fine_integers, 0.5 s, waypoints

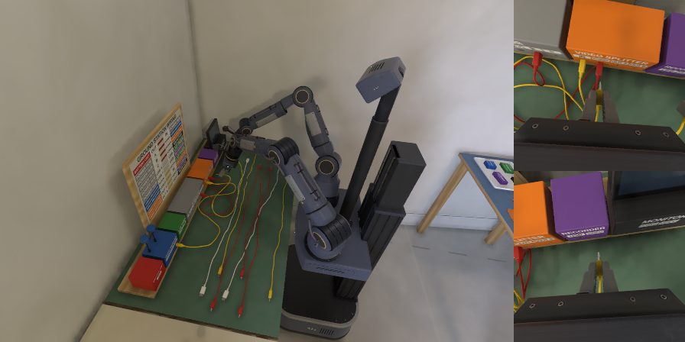R 583 -302 76, 43 -2 -90, -5 -100 -1, 10. L 580 -146 79, 42 3 -91, 7 -100 0, 10. Base. Camera 252 860 988, 11 -76 -65, -98 -18 4
58291,-30228,7625,30586,-846,6863,980,57991,-14597,7932,-30532,-1027,-6665,980,0,0,0

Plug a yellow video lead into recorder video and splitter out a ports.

60560,-30166,5007,30706,-183,6868,0,60645,-17663,5167,-30769,73,-6723,0,7,0,0
